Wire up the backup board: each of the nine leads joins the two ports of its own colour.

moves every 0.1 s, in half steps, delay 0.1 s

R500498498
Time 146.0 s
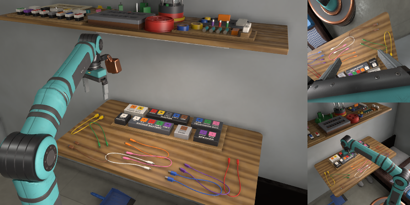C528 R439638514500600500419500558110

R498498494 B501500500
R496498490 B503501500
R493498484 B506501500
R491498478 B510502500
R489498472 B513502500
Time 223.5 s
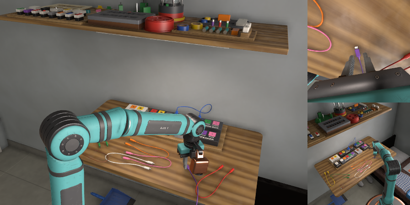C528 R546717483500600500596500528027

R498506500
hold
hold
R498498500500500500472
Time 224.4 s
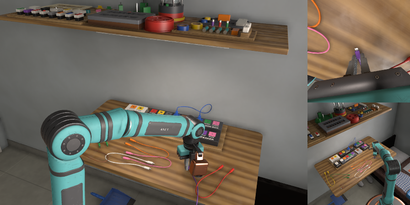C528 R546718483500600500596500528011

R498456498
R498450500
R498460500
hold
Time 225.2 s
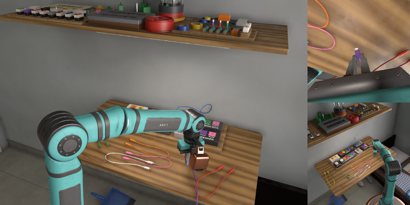C528 R546710483500600500596500528011

R491496524500496500507
R484494555500492500500
R475490589500488500500
R470488609500484500500
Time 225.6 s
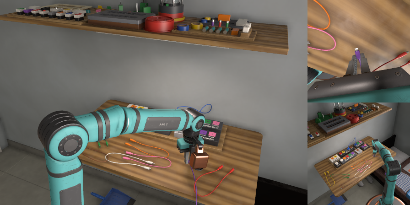C528 R544710488500600500595500530012

R462486619502482500500
R454488620502482500500
R442488614502482500500
R428490607502482500500
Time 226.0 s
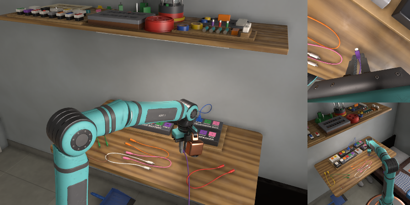C528 R540709505500600500592500538012

R413490595502480500500
R401490583502480500500
R392490574502482500500
R388490568502482502500
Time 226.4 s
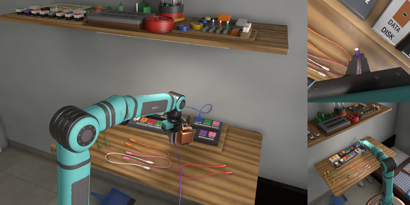C528 R525707523500600500587500549012

R386492564500484502500
R384492560500484502500
R382492556500486500500
R382492554502488500500
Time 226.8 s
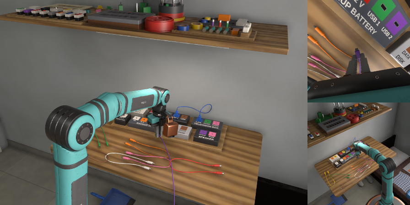C528 R509706532500600500583500556012

R380494550502490502500
R380496550502492502500
R380496548500492502500
R380496546500492500500
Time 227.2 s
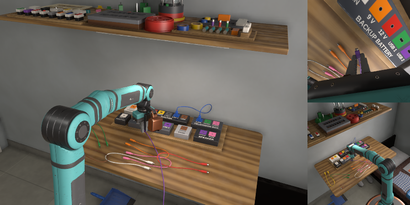C528 R489706541500600500579500561012

R380496546500492502500
R383496544500492502500
R399496539
R423496529502496502500
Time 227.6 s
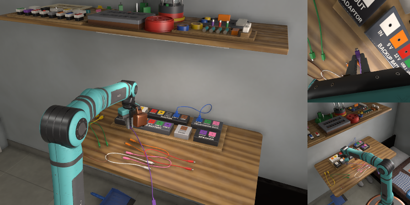C528 R469705550500600500576500565012

R453496518
R478496507502498500500
hold
R500498498
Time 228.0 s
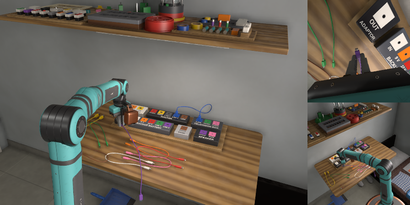C528 R459705554500600500575500566012

hold
hold
hold
hold
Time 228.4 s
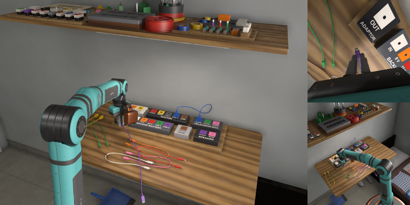C528 R459705554500600500575500566012

R502498496
R504498496
hold
R502496498
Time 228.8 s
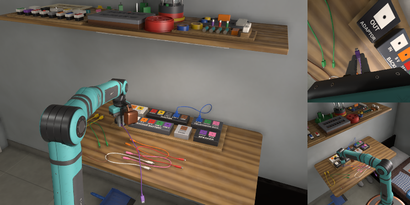C528 R459705554500600500575500566012

hold
hold
hold
hold
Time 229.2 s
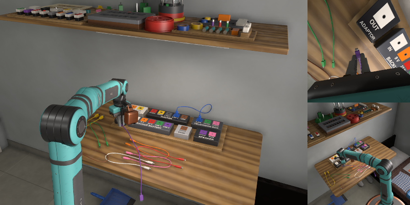C528 R459705554500600500575500566012

hold
hold
hold
hold
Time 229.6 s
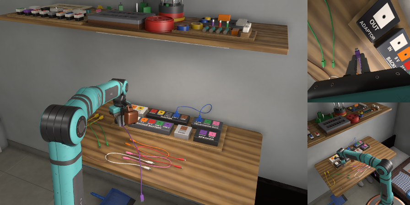C528 R459705554500600500575500566012

hold
hold
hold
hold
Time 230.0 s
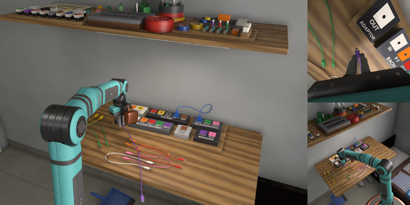C528 R459705554500600500575500566012

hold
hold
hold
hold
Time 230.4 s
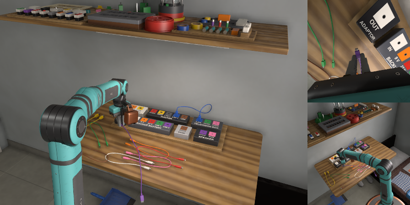C528 R459705554500600500575500566012

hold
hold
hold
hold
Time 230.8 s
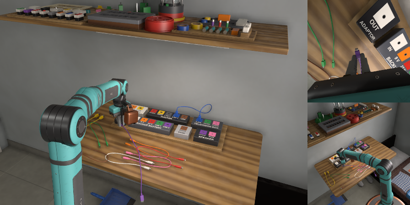C528 R459705554500600500575500566012

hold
R510470502
R520442507
R537408521
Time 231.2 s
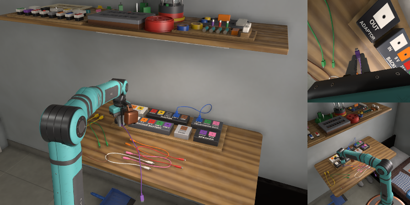C528 R459705554500600500575500566012

R547394532
R560396552500502500500
R570408568
R577424583
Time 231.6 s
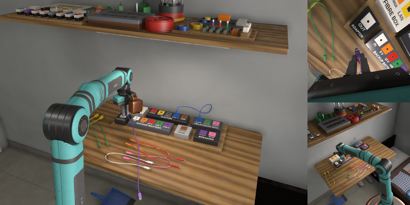C528 R468687560500600500575500566012

R581438595500500500500
R583446599
R584448601
R585450599
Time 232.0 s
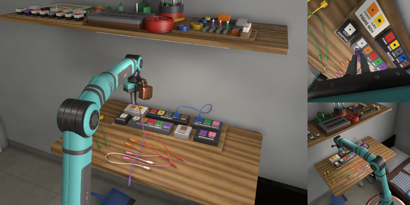C528 R479678573500600500575500566012

R589450597
R601454585500502500500
R616460566
R629472534502506500500
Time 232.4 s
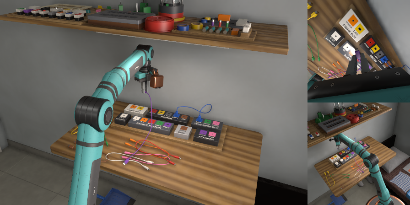C528 R496669591500600500575500566012

R640482501502506500500
R643490469502508500500
R644496451500508500500
R642502441500508498500
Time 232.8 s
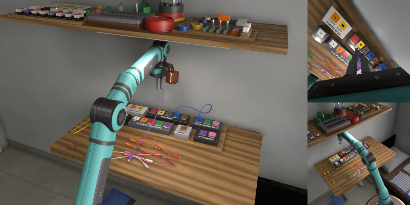C528 R518666592499600500578500563012

R642504439500508498500
R642504437500508498500
R642502437500510498500
R642504439500510500500
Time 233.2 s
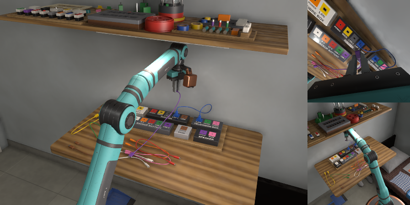C528 R542667582500600500580500559012

R640504439500510500500
R640504439500508500500
R638504437500508498500
R634508429500512498500
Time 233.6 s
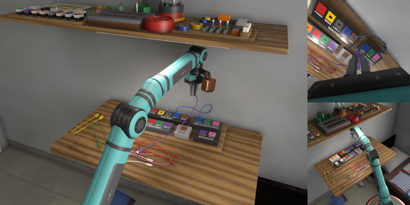C528 R565668572499600501583500555012

R623514420500520498500
R601526400500532500500
R572538383500542500500
R536548371498550498500
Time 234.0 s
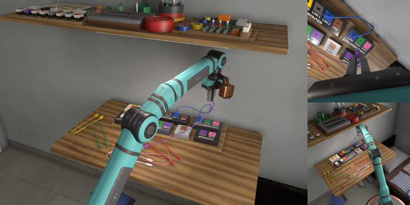C528 R585672559499600501590500544012

R507554364498556498500
R485558364498560498500
R475560365500562500500
R471560369500562500500
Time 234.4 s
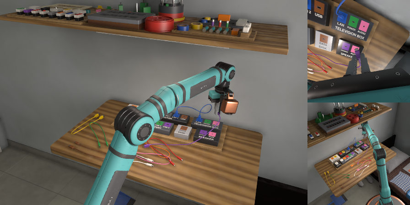C528 R587680540500600501598500518012

R472556377498558500500
R476544399498546500500
R481532425498534500500
R488516456
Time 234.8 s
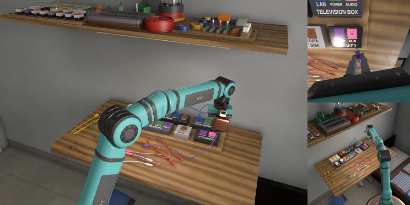C528 R583691517500600501598500482012

R493506480498510500500
hold
hold
hold
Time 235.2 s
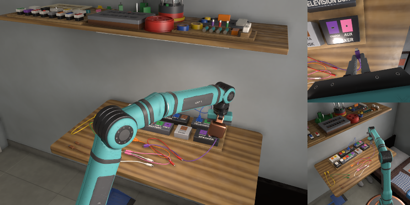C528 R582692514500600500597500476012

hold
hold
R496496500
R494496502
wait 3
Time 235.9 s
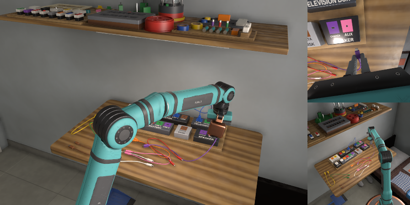C528 R582692514500600500597500476012

hold
R474500497496502500508
R446504496490506502500
R408514495474512507500
R386524498462516511500
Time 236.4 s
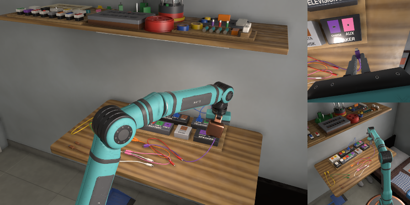C528 R577693514499600497597500474012

R392540508455516516500
R415552519455512516500
R455562532462508513500
R485566543470504511500
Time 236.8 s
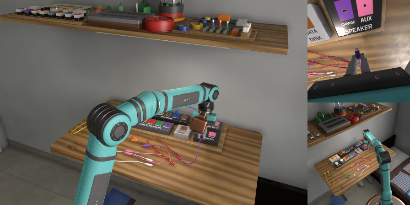C528 R561699515491596474594500466012

R503550540480502509500
R507528534
R507502526
R509486524
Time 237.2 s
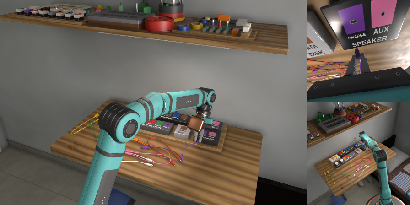C528 R561708521486592463594500465012

R509478524
R509476528500500500508
R509480530
R509484528
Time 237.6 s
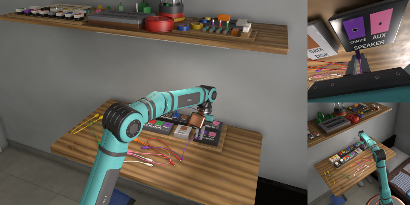C528 R563705525486592463594500465013

R505486516
R498484500502500498500
R494472490
R494460490
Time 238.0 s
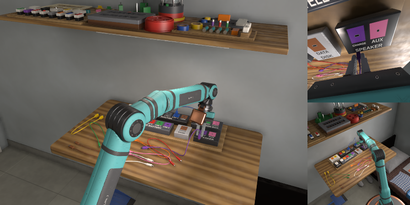C528 R564703528486592462594500465012

R496464496
R498478498
hold
hold
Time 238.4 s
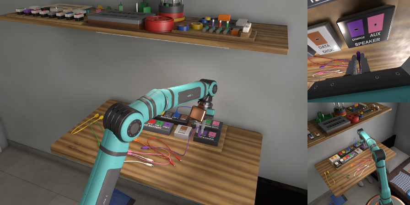C528 R563698527486592463594500465012

hold
R498512498506500498500
R498526498512500496500
R498530500516500493500
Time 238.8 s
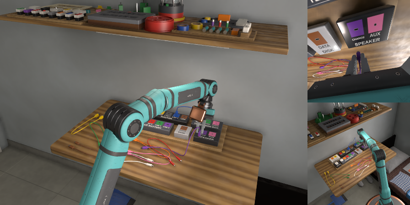C528 R563700527487593465594500465012

R500524504514500496500
R502510508
R504502512
R504498514
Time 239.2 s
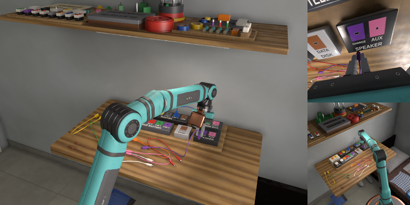C528 R564703528489595471594500465012

R502496514
R500496506
R496496496
R494488490
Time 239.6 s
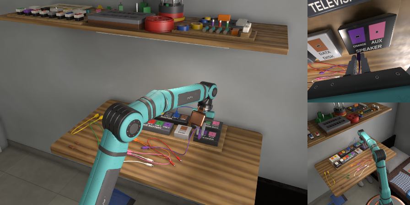C528 R564703529488595470594500465012

R494478488
R496468492
R498464494
R498472496
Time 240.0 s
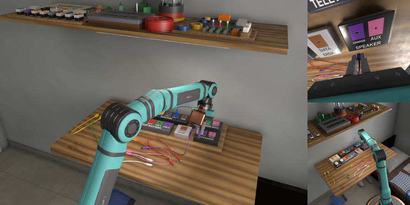C528 R564700528489595471594500465012

hold
hold
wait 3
R506488512512500494490
R515480528524500491500
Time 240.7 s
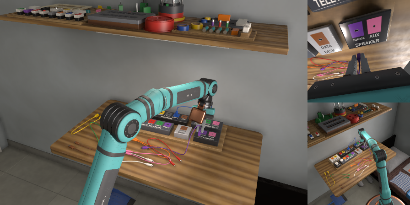C528 R564697528489595471594500465012

R530476555528500489500
R539482573524500491500
R539502573
R530518557508500498500
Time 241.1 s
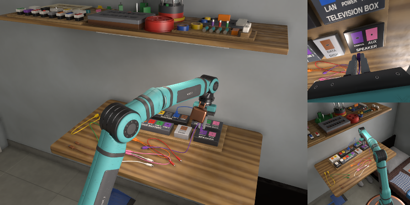C528 R569694537494598484594500465011

R515518531
hold
hold
hold
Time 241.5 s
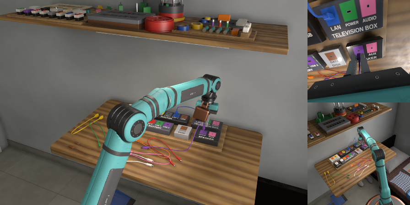C528 R572697542494599486594501465011

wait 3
R500498500
hold
hold
R498508498498500500500
R498518496
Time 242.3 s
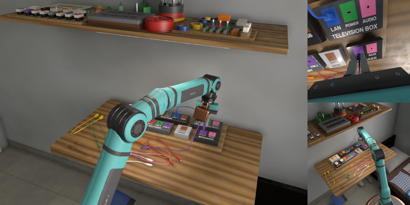C528 R572697542494599486594501465011

R498522498
R498520498498500500500
R498516498
R496518498500500500500
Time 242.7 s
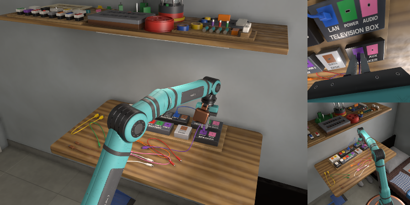C528 R572701542494599485594500465011

R498528498
R498534498502500500500
R498532496
R498526498
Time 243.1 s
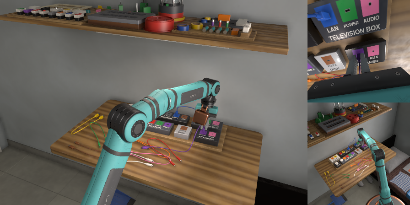C528 R572702542495599486594500465011

R498512498
R498496500498500502500
R498492498498500500500
hold
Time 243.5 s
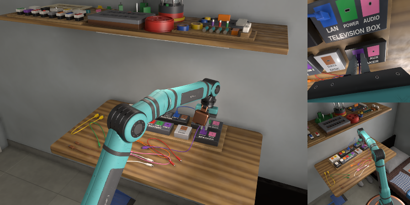C528 R572703542494599485594500465011

R498492498
hold
hold
R498492498500500500510
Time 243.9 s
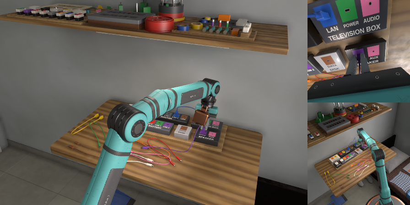C528 R572703542494599485594500465011

R498492498500500500509
hold
hold
R500488504
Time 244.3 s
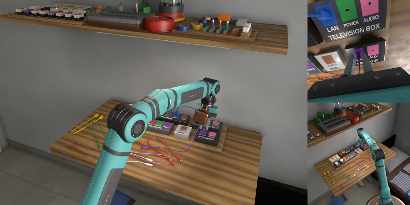C528 R572702542494599485594500465020

R502466510
R505436520502500498500
R509410530508498498500
R497402532512488496505
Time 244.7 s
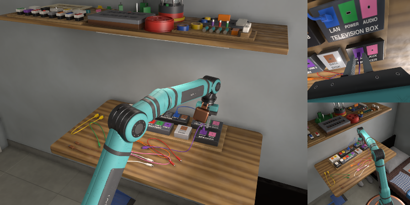C528 R572698543494599485594500465020

R477410527514472496500
R445434516512450498500
R416460503508430498500
R396482494506414500500
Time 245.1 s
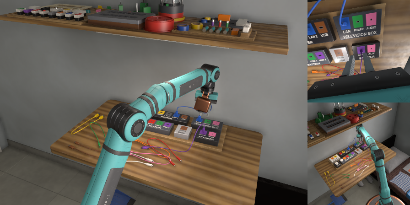C528 R570684548498600491597500477025

R382492490504402500500
R376494488502396500500
R372496488502394500500
R371496486502394500500
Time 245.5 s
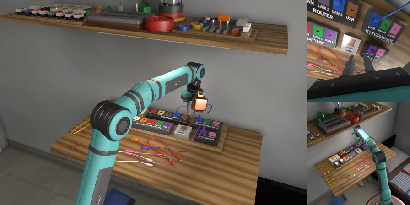C528 R552682547502600494596500529025

R369498486502394502500
R369498486502394502500
R372498488502394504500
R372498488502394504500
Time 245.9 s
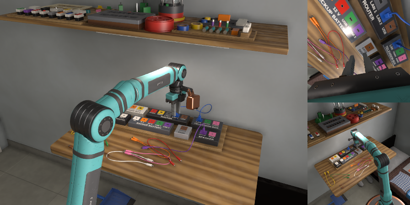C528 R528682545505600497555500583025

R371496486502394504500
R369496486502394502500
R369496486500394502500
R369498486500394504500
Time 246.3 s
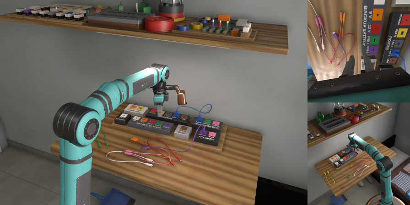C528 R510682544504600500505500600025

R370498488498394504500
R369498486498394504500
R369498486498394504500
R369502486498394504500
